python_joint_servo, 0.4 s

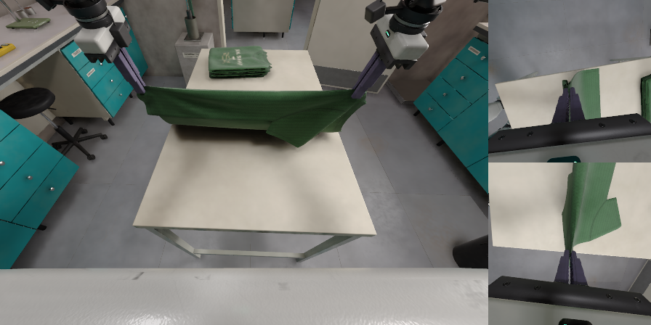R joints 113 43 -111 73 -77 82 -61, 592 -321 1051, 16 0 -99, 99 -4 16, 5. L joints 113 36 -114 65 -73 80 -67, 617 302 1052, 16 0 -99, 99 -4 16, 4. Torso joints 387. Base. Head 0 55. Camera 142 0 1345, 57 0 -82, 0 -100 0
right.servo_j([1.971, 0.750, -1.935, 1.271, -1.347, 1.431, -1.061])
right.gripper.move(0.005)
left.servo_j([1.972, 0.632, -1.995, 1.131, -1.275, 1.403, -1.175])
left.gripper.move(0.004)
torso.move(0.387)
base.move(0.000, 0.000, 0.000)
head.move(-0.001, 0.958)

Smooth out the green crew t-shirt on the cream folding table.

right.servo_j([1.971, 0.749, -1.935, 1.270, -1.349, 1.431, -1.061])
right.gripper.move(0.006)
left.servo_j([1.972, 0.630, -1.995, 1.131, -1.277, 1.402, -1.174])
left.gripper.move(0.006)
